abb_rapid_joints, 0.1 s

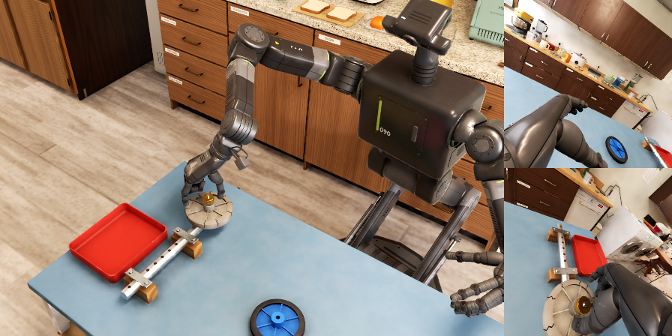R joints 124 35 -120 89 -104 71 -95, 614 -231 969, 0 1 -100, 88 -48 0, 50, tips 15 2 124, 15 91 126, 6 44 74, -10 40 66, -22 39 59. L joints 22 37 37 124 67 -79 61, 467 370 1074, 55 -76 -35, -83 -55 -10, 96, tips 15 12 123, 21 -106 124, 4 -106 125, -13 -107 122, -28 -104 102. Torso joints 222. Base. Camera 1184 543 1899, -52 -54 -66, -72 70 0
T_ROB_R: MoveAbsJ [124.4,34.8,-120.3,89.0,-104.0,70.7,-95.5], vmax, fine, tool0;
T_ROB_R: g_MoveTo 50.3;
T_ROB_R: Set_thumb [15.1,2.3,124.3];
T_ROB_R: Set_index [15.2,91.4,125.6];
T_ROB_R: Set_middle [6.0,43.7,74.2];
T_ROB_R: Set_ring [-9.7,40.3,65.8];
T_ROB_R: Set_little [-21.5,39.0,59.1];
T_ROB_L: MoveAbsJ [22.1,36.6,36.7,123.7,66.9,-78.8,61.5], vmax, fine, tool0;
T_ROB_L: g_MoveTo 96.0;
T_ROB_L: Set_thumb [15.0,12.0,123.1];
T_ROB_L: Set_index [21.1,-105.7,124.2];
T_ROB_L: Set_middle [4.0,-106.2,125.3];
T_ROB_L: Set_ring [-12.6,-106.9,121.5];
T_ROB_L: Set_little [-28.2,-104.4,102.2];
Set_torso [222.1];
Set_base [0.0,0.0,0.0];

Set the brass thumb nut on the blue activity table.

T_ROB_R: MoveAbsJ [124.4,36.0,-120.0,90.6,-104.5,69.9,-94.2], vmax, fine, tool0;
T_ROB_R: g_MoveTo 46.5;
T_ROB_R: Set_thumb [15.1,7.3,124.3];
T_ROB_R: Set_index [15.2,87.4,125.6];
T_ROB_R: Set_middle [6.0,43.8,74.7];
T_ROB_R: Set_ring [-9.7,39.5,65.1];
T_ROB_R: Set_little [-21.2,39.3,59.2];
Set_base [0.2,-0.2,0.0];
